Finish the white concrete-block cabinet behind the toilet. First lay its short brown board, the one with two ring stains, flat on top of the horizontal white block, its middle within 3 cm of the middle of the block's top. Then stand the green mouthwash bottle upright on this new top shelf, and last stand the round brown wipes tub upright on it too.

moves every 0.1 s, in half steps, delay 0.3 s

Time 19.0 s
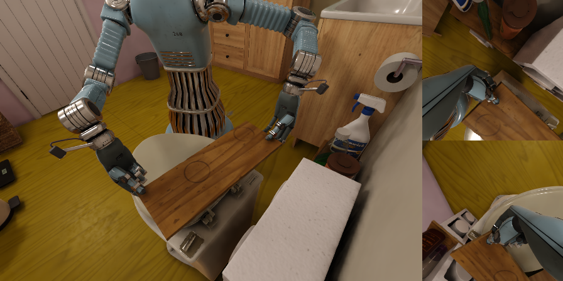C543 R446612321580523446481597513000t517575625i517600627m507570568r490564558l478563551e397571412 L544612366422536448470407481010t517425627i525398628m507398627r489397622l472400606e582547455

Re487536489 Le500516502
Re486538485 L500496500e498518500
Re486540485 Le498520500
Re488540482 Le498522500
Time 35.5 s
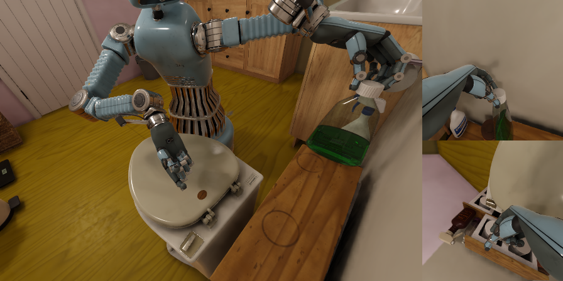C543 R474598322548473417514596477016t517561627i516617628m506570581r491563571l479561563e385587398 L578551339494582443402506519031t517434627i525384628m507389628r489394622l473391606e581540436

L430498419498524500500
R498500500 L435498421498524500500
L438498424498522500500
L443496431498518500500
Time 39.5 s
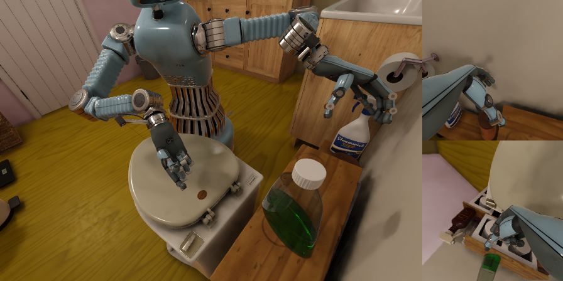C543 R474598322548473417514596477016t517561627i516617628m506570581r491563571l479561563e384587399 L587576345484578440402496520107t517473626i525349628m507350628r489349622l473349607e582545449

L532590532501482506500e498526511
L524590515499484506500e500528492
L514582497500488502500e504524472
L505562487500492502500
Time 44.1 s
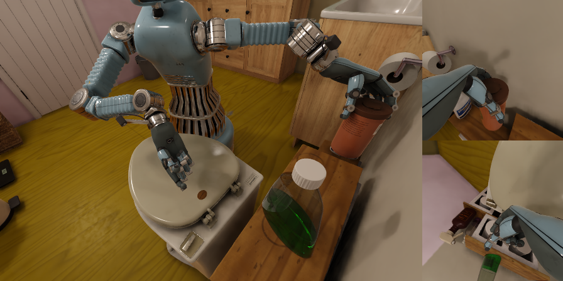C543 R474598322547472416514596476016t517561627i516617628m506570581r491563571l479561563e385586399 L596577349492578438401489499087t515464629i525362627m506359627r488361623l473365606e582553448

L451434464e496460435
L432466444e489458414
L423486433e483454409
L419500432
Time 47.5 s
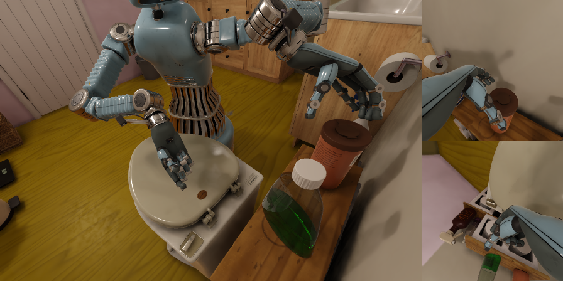C543 R474598322547472416514596476016t517561627i516617628m506570581r491563571l479561563e385587399 L566560331492578438401489499108t516477626i525344627m507344627r489344623l473347605e575537416

hold
hold
L498498500
hold
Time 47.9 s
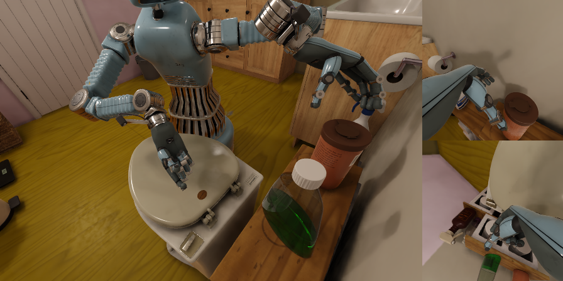C543 R475598322548472416514596476016t517561627i516617628m506570581r491563571l479561563e385587399 L572562340492578437401489499108t516477626i525344627m507344627r489344623l473347605e579542426

hold
L498498502
hold
hold
L500498500
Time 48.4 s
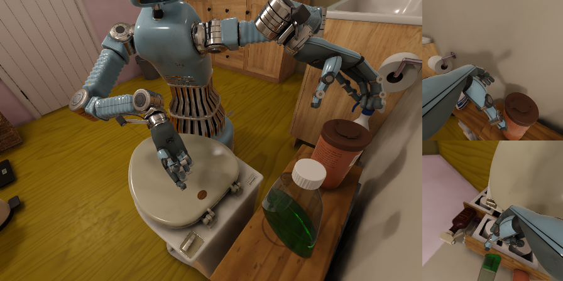C543 R474598322547472416514596476016t517561627i516617628m506570581r491563571l479561563e385587399 L572561339492578438401489499108t516477626i525344627m507344627r489344623l473347605e579542425

hold
hold
hold
hold
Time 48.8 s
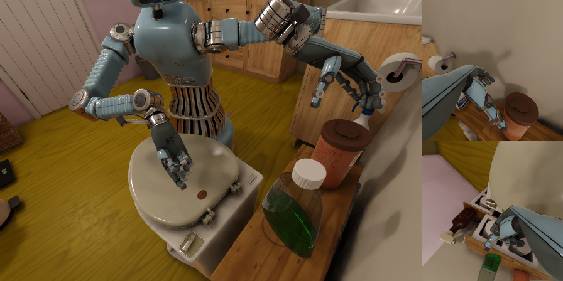C543 R474598322547472416514596476016t517561627i516617628m506570581r491563571l479561563e385587399 L572561340492578438401489499108t516477626i525344627m507344627r489344623l473347605e579542425

hold
hold
hold
hold
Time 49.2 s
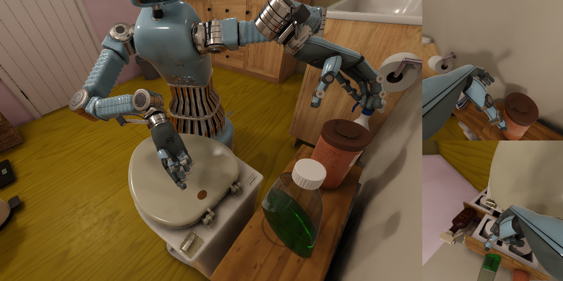C543 R474598322547472416514596476016t517561627i516617628m506570581r491563571l479561563e385587399 L572561340492578438401489499108t516477626i525344627m507344627r489344623l473347605e579542425

done
